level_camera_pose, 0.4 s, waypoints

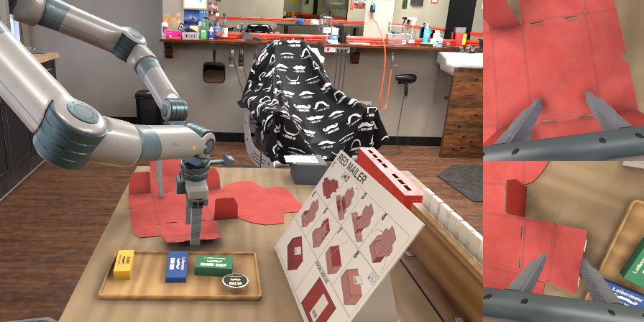R -108 558 1139, -5 98 21, 24 21 -95, 75. L -183 576 1444, 7 96 -26, -97 0 -25, 95. Base. Camera 594, 1 31 95, 100 -3 0
R473639535495598521524521405075 L454644611507596474403500475095 B500500500

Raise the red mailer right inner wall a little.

R471634545488588546521547415070 L454648611507596473403500476096 B500500501
